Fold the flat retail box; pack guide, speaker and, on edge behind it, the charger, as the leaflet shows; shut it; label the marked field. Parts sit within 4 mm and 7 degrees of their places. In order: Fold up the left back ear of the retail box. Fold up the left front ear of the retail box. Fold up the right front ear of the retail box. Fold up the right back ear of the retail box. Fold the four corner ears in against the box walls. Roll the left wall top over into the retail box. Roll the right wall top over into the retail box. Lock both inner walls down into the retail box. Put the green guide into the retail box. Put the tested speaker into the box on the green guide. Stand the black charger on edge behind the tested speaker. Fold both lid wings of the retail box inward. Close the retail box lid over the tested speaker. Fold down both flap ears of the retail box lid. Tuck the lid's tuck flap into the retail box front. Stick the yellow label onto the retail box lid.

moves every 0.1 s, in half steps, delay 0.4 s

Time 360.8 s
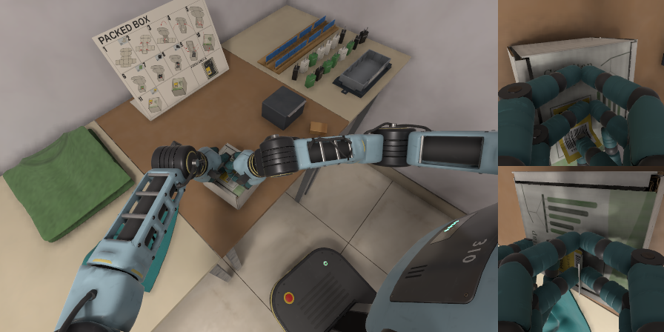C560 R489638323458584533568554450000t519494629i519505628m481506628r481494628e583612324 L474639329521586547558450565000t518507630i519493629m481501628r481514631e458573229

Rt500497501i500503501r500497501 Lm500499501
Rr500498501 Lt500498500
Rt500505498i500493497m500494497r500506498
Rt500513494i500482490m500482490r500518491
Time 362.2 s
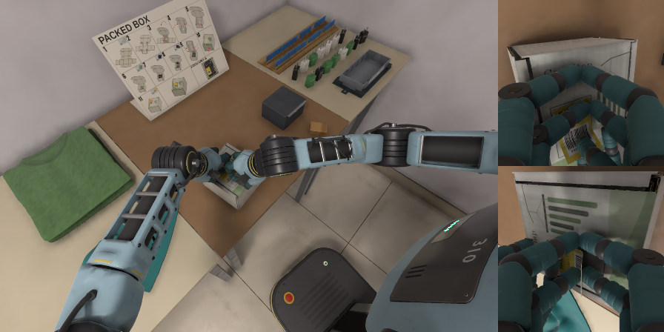C560 R489638323457584533568554450000t519492629i519507628m481507629r481492629e583612324 L474639329521586547558450565000t518506631i519493629m481502628r481514631e458573228

Rt500509496i500487493m500484491r500515492
Rt500502500i500497499m500494498r500505498
Rt500497502i500504502m500501501r500497501
Rt500497501m500501501
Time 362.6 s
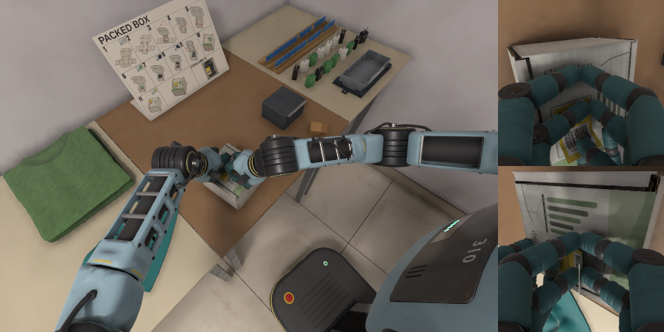C560 R489638323458584533568554450000t519494628i519505627m481506628r481494628e583612324 L474639329521586547558450565000t518506631i519493629m481502628r481514631e458573228

Rm500501500
Rt500501500i500499500m500499500r500501500
Rt500499501i500501501m500503501r500498501
R502498500t500494501i500507502m500509502r500492502
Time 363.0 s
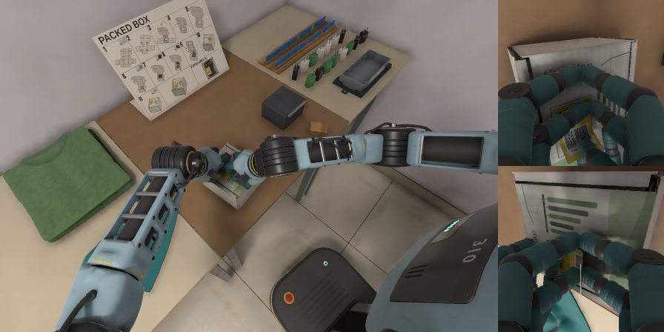C560 R489638323457584533568554450000t519492630i519507628m481506629r481493629e583612324 L474639329521586547558450565000t518506631i519493629m481502628r481514631e458573228

R502496500t500490501i500511502m500513502r500488502
Rm500512502
Rm500510501r500494501
R504496499t500499500i500507502m500510502 Li500502499
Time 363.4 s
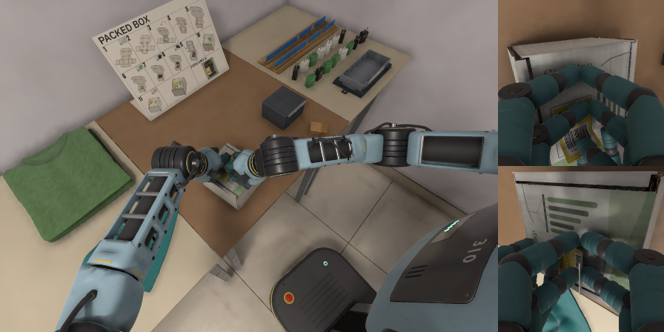C560 R489638323457584533568554450001t519491630i519508629m481507629r481491629e583612324 L474639329521586547558450565000t518506631i519493629m481502628r481514631e458573228

Ri500507502r500496501
Ri500507502m500509503
Rt500501500
Ri500507502m500509503
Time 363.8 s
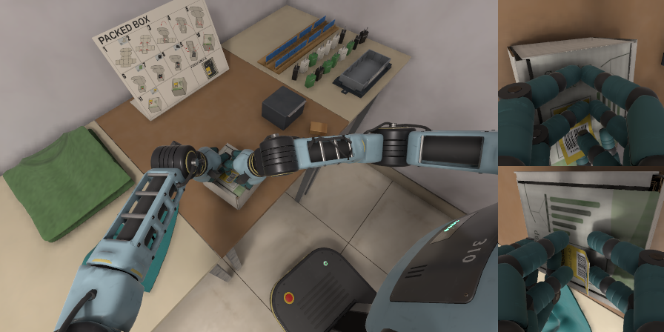C560 R488638323457584533568554450016t519482631i519514630m481514629r481484631e583612324 L474639329521586547558450565000t518506631i519493630m481501629r481515631e459573229

hold
hold
R505500497i500507502m500509503
R507500495
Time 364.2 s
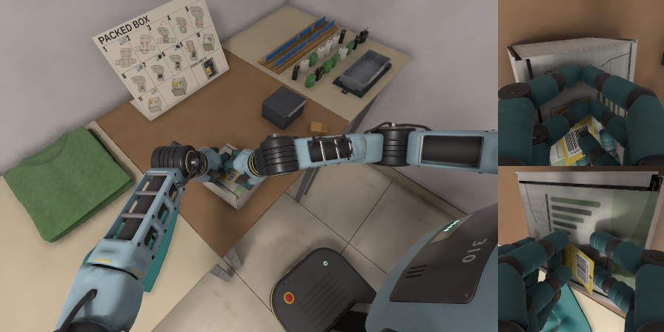C560 R489637323457584533568554450017t519482631i519516630m481515630r481483631e583612324 L474639329521586547558450565000t518506631i519493630m481501629r481515631e459573229

R512502494i500507503m500510503
R512502492
R514502491m500511502 Li500502500
R515502489i500507502r500501500
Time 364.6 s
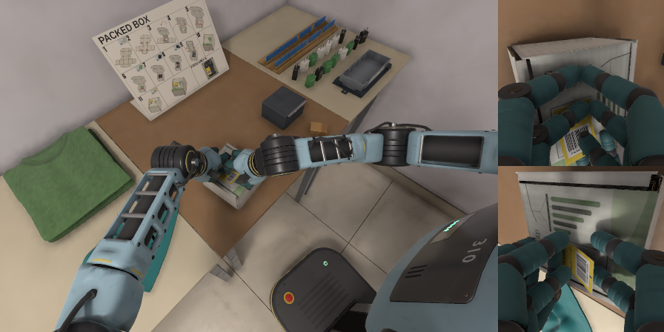C560 R489637323457584533568554450017t519483631i519516631m481515631r481483631e583612324 L474639329521586547558451565000t518506631i519493629m481501628r481515631e458573229

R517502487
R519502488r500502500
R522498486i500507501m500509502 Li500502499
R524496485
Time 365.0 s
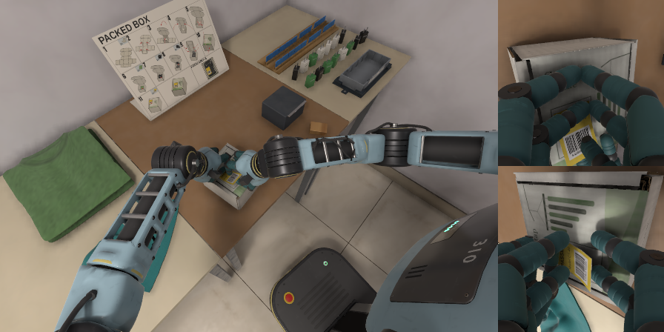C560 R491637321457584533567554450018t519483631i519517632m481517631r481481631e584613325 L474639328521586547558451565000t518506631i519493630m481501628r481515631e458573228

R527490481i500505501
R527482479m500506501
R527466481i500499500m500503501
R527452488i500495499m500496499 L502500500
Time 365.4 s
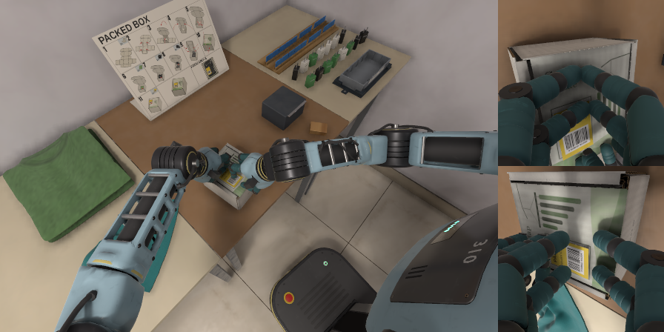C560 R494636319457584533567554450021t519483631i519520632m481520632r481483631e586614325 L474639328521586547558450565000t518506631i519493630m481502628r481515631e458573228

R535456516500492500500m500493498e519496517 L504488499
R545468545500484500500i500496499m500493498 L507476497
R553482567500476500500i500498499 L519474488
R555488576500474500500 L532482478500500500500r500497499
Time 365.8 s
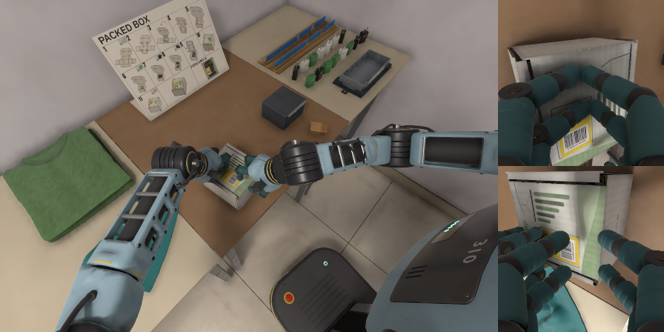C560 R498631316457584533567554450022t519483631i519521632m481524633r481483631e587614326 L474639328521586547558450565000t518506631i519493630m481502628r481515631e458573228

R552492577500472500500 L532498478
R550494579500470500500 L520512484t500498499
R549496581500470500500e578488534 L512520492i500503499
R546498576500472500500 L505522497
